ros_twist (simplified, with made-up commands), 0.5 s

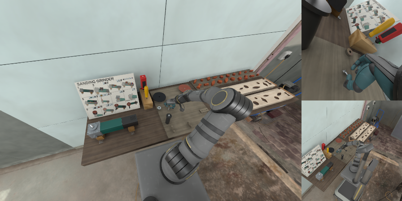R 442 -134 23, 6 -5 -100, 66 75 0, 8, tips 14 25 90, 15 54 92, 6 36 62. Base. Camera 14 137 675, 63 -17 -76, -27 -96 0

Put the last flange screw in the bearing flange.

twist: {linear: {x: 0.000, y: 0.000, z: -0.001}, angular: {x: 0.00, y: 0.01, z: 0.07}}
gripper: {position: 0.008}
thumb: {thumb_x: 0.000, thumb_y: 0.000, thumb_z: 0.000}
index: {index_x: 0.000, index_y: 0.000, index_z: 0.000}
middle: {middle_x: 0.000, middle_y: 0.000, middle_z: 0.000}
cmd_vel: {linear: {x: 0.000, y: 0.000}, angular: {z: 0.000}}
